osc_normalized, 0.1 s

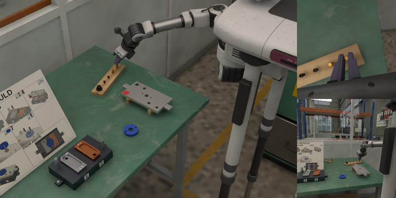R 827 -4 859, 51 6 -86, 11 -99 0, 9. Base. Camera -254 1119 1935, 48 -60 -64, -78 -62 0

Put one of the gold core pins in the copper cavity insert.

[-0.014, 0.026, 0.057, 0.000, 0.000, 0.000, 1.00, 0.000, 0.000, 0.000]
